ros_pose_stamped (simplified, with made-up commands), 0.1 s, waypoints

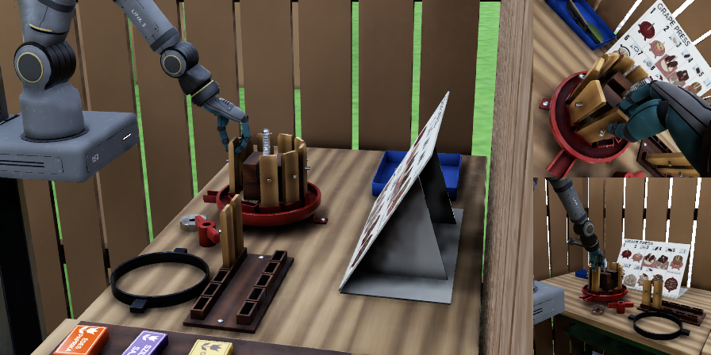R 473 20 161, -3 3 -100, 100 0 -3, 8, tips 12 28 105, 20 48 106, 6 49 106. Base. Camera 984 -1471 670, -27 90 -35, 96 27 -4
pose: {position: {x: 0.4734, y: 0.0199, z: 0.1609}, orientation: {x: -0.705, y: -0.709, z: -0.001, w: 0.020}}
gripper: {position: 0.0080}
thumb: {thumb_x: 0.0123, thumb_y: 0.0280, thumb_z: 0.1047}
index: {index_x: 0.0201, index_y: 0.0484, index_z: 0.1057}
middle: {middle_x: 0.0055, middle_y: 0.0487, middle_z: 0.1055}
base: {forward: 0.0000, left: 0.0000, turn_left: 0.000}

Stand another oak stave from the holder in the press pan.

pose: {position: {x: 0.4699, y: 0.0224, z: 0.1540}, orientation: {x: -0.705, y: -0.709, z: -0.003, w: 0.010}}
gripper: {position: 0.0000}
thumb: {thumb_x: 0.0136, thumb_y: 0.0363, thumb_z: 0.1019}
index: {index_x: 0.0192, index_y: 0.0446, index_z: 0.1044}
middle: {middle_x: 0.0051, middle_y: 0.0451, middle_z: 0.1040}
base: {forward: 0.0004, left: -0.0001, turn_left: -0.001}
